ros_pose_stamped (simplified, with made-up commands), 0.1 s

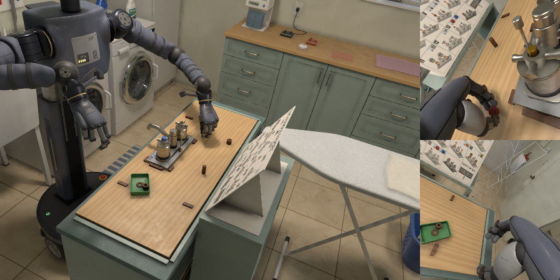R 492 -286 1104, 0 0 -100, 100 -10 0, 50, tips 15 15 124, 24 79 126, 6 79 125, -10 40 66, -21 39 60. L 570 247 895, 0 0 -100, -84 55 0, 13, tips 15 -33 124, 23 -61 126, 6 -61 125, -10 -40 64, -21 -40 57. Base. Camera 1205 -856 1774, -39 72 -58, 83 55 12
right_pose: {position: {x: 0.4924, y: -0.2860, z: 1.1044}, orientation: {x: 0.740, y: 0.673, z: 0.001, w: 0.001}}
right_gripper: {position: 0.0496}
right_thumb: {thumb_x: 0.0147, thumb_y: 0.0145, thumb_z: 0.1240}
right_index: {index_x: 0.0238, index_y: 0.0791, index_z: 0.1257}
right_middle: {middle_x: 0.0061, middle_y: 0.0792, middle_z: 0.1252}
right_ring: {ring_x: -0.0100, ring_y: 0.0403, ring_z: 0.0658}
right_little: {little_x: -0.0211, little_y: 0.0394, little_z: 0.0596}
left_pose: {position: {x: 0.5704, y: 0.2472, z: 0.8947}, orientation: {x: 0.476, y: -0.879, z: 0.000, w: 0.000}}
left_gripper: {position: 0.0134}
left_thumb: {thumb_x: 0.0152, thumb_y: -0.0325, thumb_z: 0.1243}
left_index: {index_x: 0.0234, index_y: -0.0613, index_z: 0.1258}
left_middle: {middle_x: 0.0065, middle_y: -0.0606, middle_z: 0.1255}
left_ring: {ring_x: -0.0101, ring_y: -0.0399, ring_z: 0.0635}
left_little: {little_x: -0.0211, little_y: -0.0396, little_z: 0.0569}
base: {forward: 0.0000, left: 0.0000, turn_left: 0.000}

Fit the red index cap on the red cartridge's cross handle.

right_pose: {position: {x: 0.4922, y: -0.2861, z: 1.1045}, orientation: {x: 0.740, y: 0.673, z: 0.001, w: 0.001}}
right_gripper: {position: 0.0494}
right_little: {little_x: -0.0208, little_y: 0.0394, little_z: 0.0597}
left_pose: {position: {x: 0.5657, y: 0.2393, z: 0.9305}, orientation: {x: 0.476, y: -0.880, z: 0.000, w: 0.001}}
left_gripper: {position: 0.0001}
left_thumb: {thumb_x: 0.0151, thumb_y: -0.0371, thumb_z: 0.1233}
left_index: {index_x: 0.0227, index_y: -0.0576, index_z: 0.1248}
left_middle: {middle_x: 0.0064, middle_y: -0.0581, middle_z: 0.1245}
left_ring: {ring_x: -0.0102, ring_y: -0.0399, ring_z: 0.0605}
left_little: {little_x: -0.0211, little_y: -0.0396, little_z: 0.0549}
base: {forward: 0.0002, left: 0.0000, turn_left: 0.000}
